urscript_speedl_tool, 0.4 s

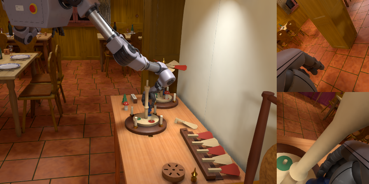R 77 600 1372, 0 100 1, -86 -1 51, 20, tips 15 29 124, 22 64 125, 5 64 125, -12 43 56, -28 41 51. L -641 278 2012, 0 100 0, -41 0 -91, 96, tips 15 12 123, 26 -105 124, 5 -106 125, -16 -106 122, -40 -102 103. Base. Camera 1526, 1 35 94, 100 -3 0

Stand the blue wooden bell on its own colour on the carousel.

speedl(in_tool([-0.001, -0.002, 0.007, 0.02, 0.00, 0.00]), a=5) # right
rq_move(242) # right
set_thumb([0.000, 0.000, 0.000]) # right
set_index([0.000, 0.000, 0.000]) # right
set_middle([0.000, 0.000, 0.000]) # right
set_ring([0.000, 0.000, 0.000]) # right
set_little([0.000, 0.000, 0.000]) # right
speedl(in_tool([0.000, 0.000, 0.000, 0.00, 0.00, 0.00]), a=5) # left
rq_move(0) # left
set_thumb([0.000, 0.000, 0.000]) # left
set_index([0.000, 0.000, 0.000]) # left
set_middle([0.000, 0.000, 0.000]) # left
set_ring([0.000, 0.000, 0.000]) # left
set_little([0.000, 0.000, 0.000]) # left
set_base([0.000, 0.000, 0.000])
